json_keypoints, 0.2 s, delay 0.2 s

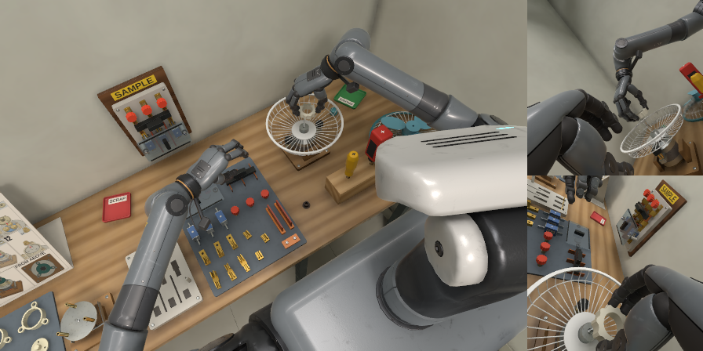R 573 -231 197, 0 0 -100, 54 84 0, 42, tips 16 16 123, 26 74 125, 6 75 124, -14 42 56. L 510 28 220, 24 -64 -73, -25 69 -68, 40, tips 17 -18 124, 26 -75 125, 6 -75 124, -13 -40 67. Base. Camera 58 140 928, 47 -18 -87, -50 -86 -9
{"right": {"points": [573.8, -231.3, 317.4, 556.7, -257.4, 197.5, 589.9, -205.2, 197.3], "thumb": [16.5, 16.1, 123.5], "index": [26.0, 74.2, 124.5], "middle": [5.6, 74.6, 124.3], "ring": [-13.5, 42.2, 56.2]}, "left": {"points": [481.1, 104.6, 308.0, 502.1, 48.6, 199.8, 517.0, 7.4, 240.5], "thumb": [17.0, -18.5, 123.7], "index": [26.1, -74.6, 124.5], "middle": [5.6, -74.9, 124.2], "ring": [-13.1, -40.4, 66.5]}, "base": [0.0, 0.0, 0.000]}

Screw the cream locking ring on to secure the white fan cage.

{"right": {"points": [573.4, -221.6, 285.4, 560.7, -241.1, 165.4, 585.8, -201.5, 165.5], "thumb": [17.8, 32.8, 120.7], "index": [25.1, 64.8, 122.8], "middle": [5.6, 66.2, 122.3], "ring": [-13.4, 42.2, 56.1]}, "left": {"points": [481.1, 104.0, 308.1, 502.1, 48.1, 199.8, 517.1, 6.8, 240.5], "thumb": [17.1, -18.4, 123.7], "index": [25.8, -74.6, 124.5], "middle": [5.6, -75.0, 124.1], "ring": [-13.4, -40.8, 66.3]}}
